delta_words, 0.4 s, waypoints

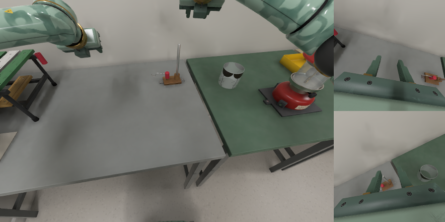R 98 147 528, 8 62 78, 99 1 -11, 43. L -275 249 488, -16 67 73, 98 0 21, 46. Base. Camera 458, 0 78 63, 100 0 0

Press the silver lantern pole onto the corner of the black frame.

R right 0 L right 0 B529447448
